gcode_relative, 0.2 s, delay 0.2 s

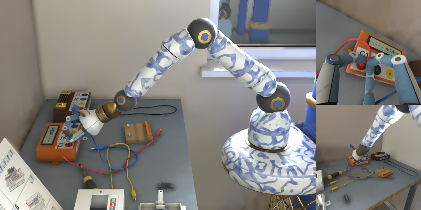R 748 -127 78, 78 -23 -58, -29 -96 -1, 2, tips 0 -13 135, 5 2 130, -4 7 130. Base. Camera 757 1198 833, -22 -87 -44, -97 24 1

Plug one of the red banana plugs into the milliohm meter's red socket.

G91 G1 X-0.5 Y-0.5 Z2.7 A0.0 B0.0 C0.0 S24.2
M100 (thumb) 0.0 -6.9 2.0
M100 (index) 7.4 4.8 3.1
M100 (middle) -6.1 3.1 2.0
